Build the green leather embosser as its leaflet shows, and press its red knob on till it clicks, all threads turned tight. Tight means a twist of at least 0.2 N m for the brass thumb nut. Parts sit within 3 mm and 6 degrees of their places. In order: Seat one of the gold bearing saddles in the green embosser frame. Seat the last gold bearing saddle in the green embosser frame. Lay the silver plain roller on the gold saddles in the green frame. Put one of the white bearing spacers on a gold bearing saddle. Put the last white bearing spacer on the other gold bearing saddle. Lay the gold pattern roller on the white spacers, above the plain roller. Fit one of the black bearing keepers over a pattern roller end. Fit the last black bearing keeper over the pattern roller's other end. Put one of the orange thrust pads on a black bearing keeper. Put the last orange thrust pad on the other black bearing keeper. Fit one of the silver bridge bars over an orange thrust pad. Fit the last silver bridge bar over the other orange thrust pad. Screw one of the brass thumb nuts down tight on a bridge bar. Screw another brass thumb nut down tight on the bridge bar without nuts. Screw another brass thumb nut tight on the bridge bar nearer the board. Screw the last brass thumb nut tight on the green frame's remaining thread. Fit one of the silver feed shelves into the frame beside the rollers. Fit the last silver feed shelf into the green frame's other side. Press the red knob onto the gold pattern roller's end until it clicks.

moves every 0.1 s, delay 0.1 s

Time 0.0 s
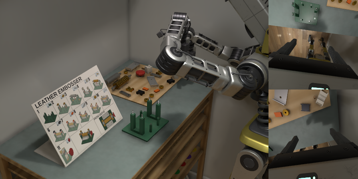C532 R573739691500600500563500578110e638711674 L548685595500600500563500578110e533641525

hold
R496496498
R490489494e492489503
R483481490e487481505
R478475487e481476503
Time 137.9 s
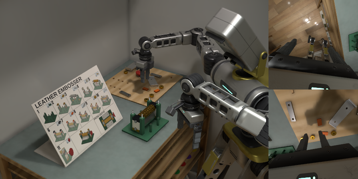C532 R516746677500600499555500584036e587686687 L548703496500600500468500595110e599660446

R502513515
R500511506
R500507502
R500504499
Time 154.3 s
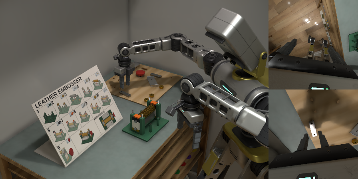C532 R488751668500600500567500575035e559691679 L548703496500600500468500595110e599660446

R499526500501500500500
R499527500
R499521500
R500514500
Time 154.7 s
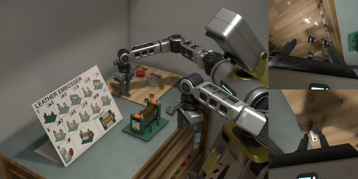C532 R487761668500600501567499575035e557693679 L548703496500600500468500595110e599660446

R500508500
R500503500
R500501500500500500465
hold
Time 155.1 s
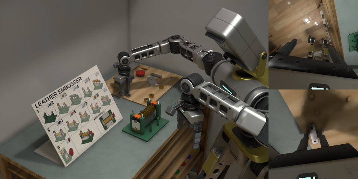C532 R487763668500600501567499575027e557693678 L548703496500600500468500595110e599660446

hold
hold
R500499500
R501492499
R503483496
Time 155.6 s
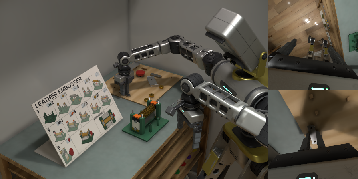C532 R487762667500600501567499575021e557693679 L548703496500600500468500595110e599660446

R510476484
R518472471500499500500
R524471462500498500500
R527472457499497500500
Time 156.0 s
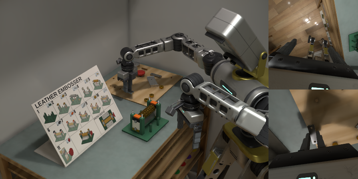C532 R494751656499600501566500575021e562690681 L548703496500600500468500595110e599660446

R528473455499497500500
R528473455500497499500
R528473455500497499500
R529474454499497499500
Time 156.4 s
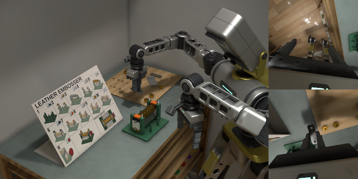C532 R507739637499600501562500578021e563689682 L548703496500600500468500595110e599660446

R529474454499497499500
R528475454500497499500e481497491 Le500500500
R526481457e478496489
R524488462500498500500
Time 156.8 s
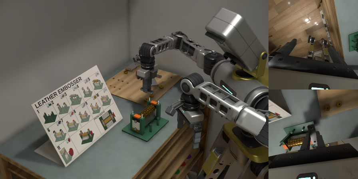C532 R519729618499600501559500581021e556688678 L548703496500600500468500595110e599660446

R517499473
R509507485
R504510493499500499500
R502507498
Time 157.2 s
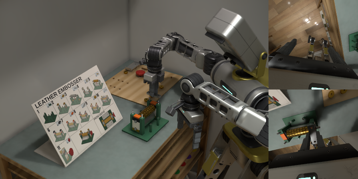C532 R524730610500600500558500581021e552688675 L548703496500600500468500595110e599660446

R500503500
hold
hold
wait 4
R500503500
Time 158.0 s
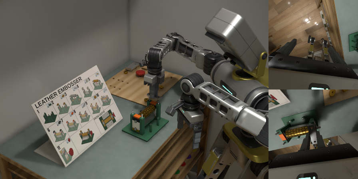C532 R524731610500600500558500581021e552689676 L548703496500600500468500595110e599660446

R500506500
R500506500
R500505500
R501506501
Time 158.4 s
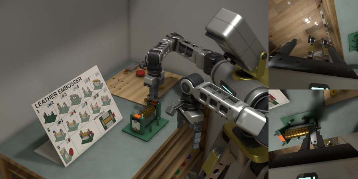C532 R524734610500600500558500581021e552689676 L548703496500600500468500595110e599660446

R501507501
R500508500
R500508500
R500507500
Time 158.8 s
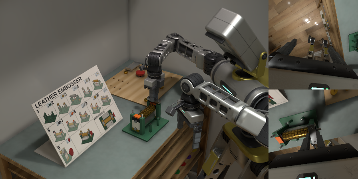C532 R524737610500600500558500581021e553690676 L548703496500600500468500595110e599660446

R500505500
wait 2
R500500500
hold
R500500500500499500510
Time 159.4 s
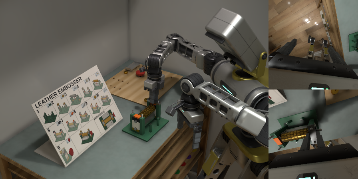C532 R524739610500600500558500581021e553690676 L548703496500600500468500595110e599660446

hold
R500500500500500500500
hold
R500499500
R500491500
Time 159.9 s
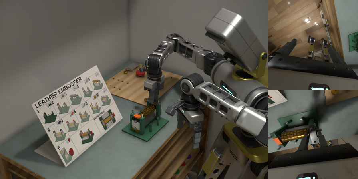C532 R524739610500600500558500582031e553690676 L548703496500600500468500595110e599660446

R500483502
R500480516
R502482534
R503491551
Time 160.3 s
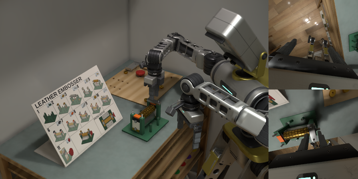C532 R524732615500600500558500582031e559689680 L548703495500600500468500595110e599660446

R503501563500499500500
R503507568
R504510568
R504511567501499500500e546500505
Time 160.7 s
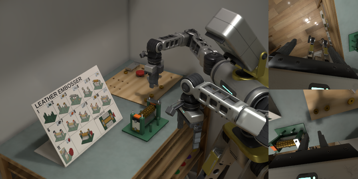C532 R526732643500600500557500582031e585687687 L548703496500600500468500595110e599660446

R504511567501498500500
R503511567
R503511568
R503511568501499500500
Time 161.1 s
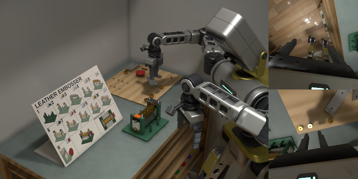C532 R527737672500600500556500583031e598686687 L548703496500600500468500595110e599659446

R503511568e504503500
R503511568500499500500
R502512566
R502513561501499500500
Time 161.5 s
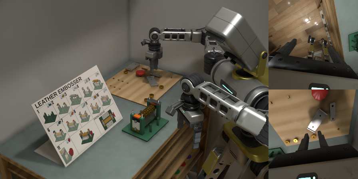C532 R529742702500600499555501584031e598687687 L548703496500600500468500595110e599659446

R501513553
R500514537
R499514520
R498511508
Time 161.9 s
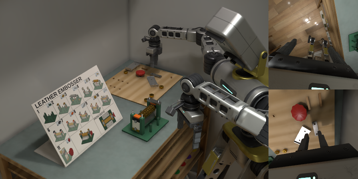C532 R530748722500600499554500584031e592687688 L548703496500600500468500595110e599659446

R498508502
hold
R499501499
hold
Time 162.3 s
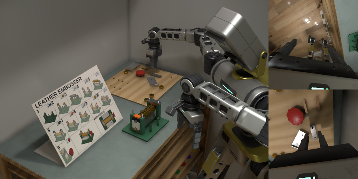C532 R529751723500600500554500584031e591688688 L548703496500600500468500595110e599659446

hold
hold
R500514500
R500526499
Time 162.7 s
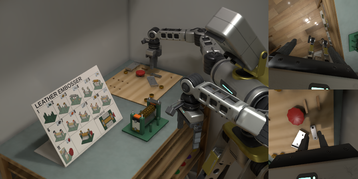C532 R529753723500600500554500584031e591688688 L548703496500600500468500595110e599659446

R499526499e496506501
R499520500e496505501
R500514500e498503500
R501508500e499501500
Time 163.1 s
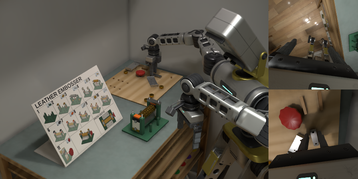C532 R529762723500600500554500584031e589690688 L548703496500600500468500595110e599660446

R500504500e500500500
R500501500500500500469e500500500
Re500500500
hold
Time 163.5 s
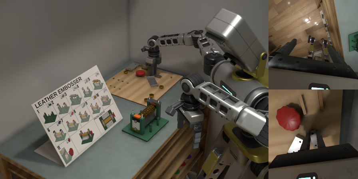C532 R529763723500600500554500584021e589690688 L548703496500600500468500595110e599660446

hold
R500498500
R500490500
R500481498
R498470487
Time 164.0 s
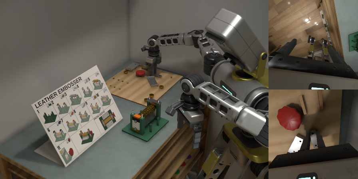C532 R529761723500600500554500584021e590689688 L548703496500600500468500595110e599660446

R494462473
R491466459
R489475448e508499500
R488483442e503502500
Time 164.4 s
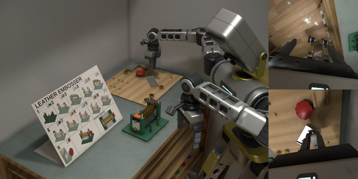C532 R526746709500600501554499584021e596687687 L548703496500600500468500595110e599660446

R487488440499501500500e497500500
R486490439e489500500
R486490438e484503501
R487489438
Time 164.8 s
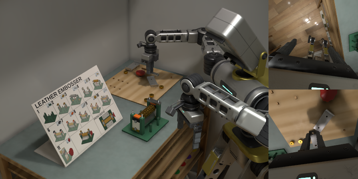C532 R521741683500600501555499583021e592688688 L548703496500600500468500595110e599660446

R487489439499501500500
R487491439
R487490440
R487489440
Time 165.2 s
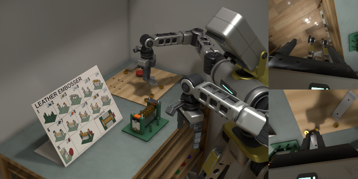C532 R515736656500600500556500583021e579687686 L548703496500600500468500595110e599659446

R487489440500501500500
R487489440
R487489440
R487489440499501500500
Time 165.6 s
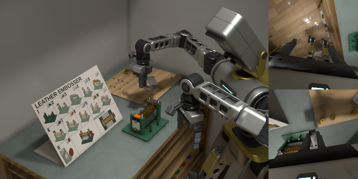C532 R510731630500600501557499582021e557688679 L548703496500600500468500595110e599659446

R487490440
R487490440e453497463 Le500500501
R487491441e457495459
R488495444e463496458
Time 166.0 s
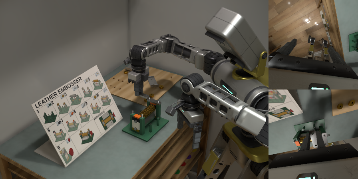C532 R505727604500600501557499582021e537688662 L548703496500600500468500595110e599659446

R490502450e471499462
R493509466e482500473
R496513482e491505486
R498511493e497506495
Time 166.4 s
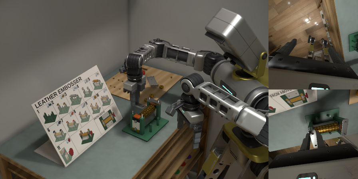C532 R501729585500600501557499582021e528688650 L548703496500600500468500595110e599659446

R499508498e500503500
R500504500
hold
hold
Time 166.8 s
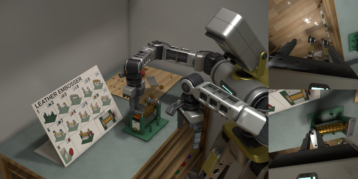C532 R501732584500600500557500582021e528689650 L548703496500600500468500595110e599659446

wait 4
R500502501
R499505501
R499506501
R500505500
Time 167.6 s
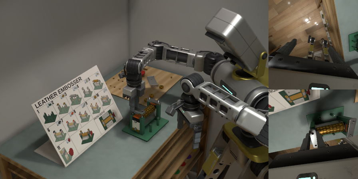C532 R500733584500600500557500582021e528690650 L548703496500600500468500595110e599659446

R500505500
R500506500
R500508500
R500509500
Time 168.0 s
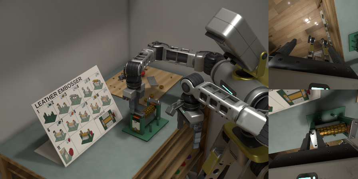C532 R500736584500600500557500582021e528691650 L548703496500600500468500595110e599659446

R500507500
R500504500
R500502500
hold
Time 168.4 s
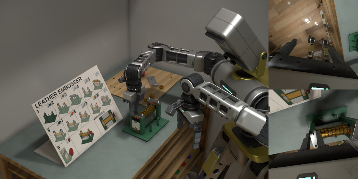C532 R500739584500600500557500582021e528692650 L548703496500600500468500595110e599659446

hold
hold
R500500500500501500510
hold
hold
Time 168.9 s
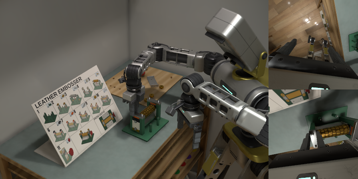C532 R500739584500600500558500582031e528692650 L548703496500600500468500595110e599659446

hold
R500495500500499500500
R500487500
R502481506500492500500
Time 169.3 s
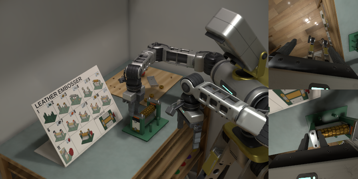C532 R500737584500600500557500582031e528691650 L548703496500600500468500595110e599659446

R505479516500481500500
R507484528500469500506
R509492537500459500500
R510499540501453499500
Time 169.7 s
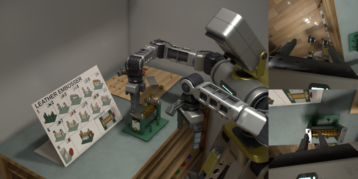C532 R503730593500600500525500597037e534689659 L548703496500600500468500595110e599659446

R510502537501451499500
R509503534500450500500e525499526
R509504533500450500500e527498524
R509504532500450500500e526499521
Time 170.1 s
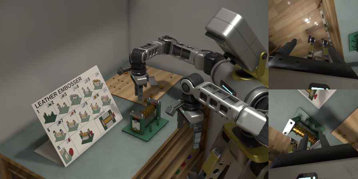C532 R507730609500600500453500588037e546689671 L548703496500600500468500595110e599659446

R508505532501451499500e526500519
R508504532501451499500
R508504532500450500500
R508505532500450500500
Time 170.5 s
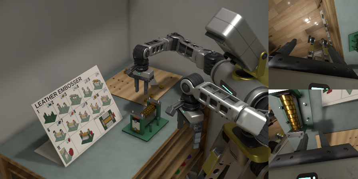C532 R510732623500600500406500533037e558689679 L548703496500600500468500595110e599659446

R508506533500450500500
R509508534500450500500
R509512536500451500500
R509519534501454500500
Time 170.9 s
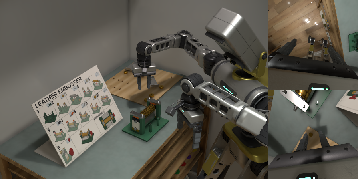C532 R514736638500600500408500460037e571688685 L548703496500600500468500595110e599659446

R508526529501459500500e524499507
R505527521500471500500e515501503
R502523510500485500500
R501518503
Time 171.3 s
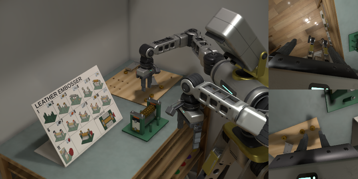C532 R517746649500600500441500420037e578687686 L548703496500600500468500595110e599659446

R501512500500499500500
R500506500
hold
hold
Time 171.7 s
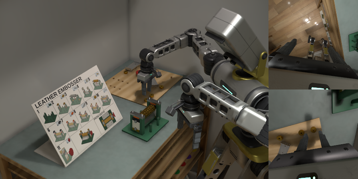C532 R517751650500600500442500418037e578687686 L548703496500600500468500595110e599659446

hold
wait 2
R500512500
R499524499
R500525499
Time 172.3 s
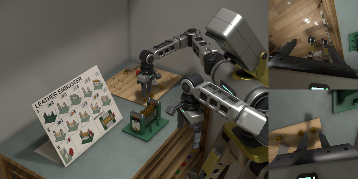C532 R517756650500600500442500418037e577687686 L548703496500600500468500595110e599659446

R500519500
R500512500
R500508500
hold
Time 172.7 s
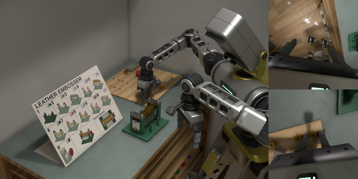C532 R517762649500600500442500418037e576687686 L548703496500600500468500595110e599659446

R500500500500500501463
hold
R500500500
hold
